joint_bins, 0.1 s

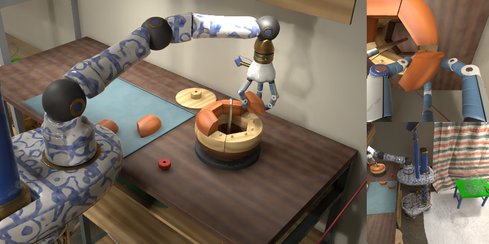R joints -4 72 -78 56 68 90 -21, 628 -242 174, -1 0 -100, 87 -50 -1, 60, tips 0 -45 147, 31 18 145, -29 16 146. Torso joints 579. Base. Camera -484 -912 918, 63 56 -54, 67 -74 1

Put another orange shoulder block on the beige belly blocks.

129 130 130 126 127 128 121 81 128 128 128 128 128 128 128 128 128 128 128 128 128
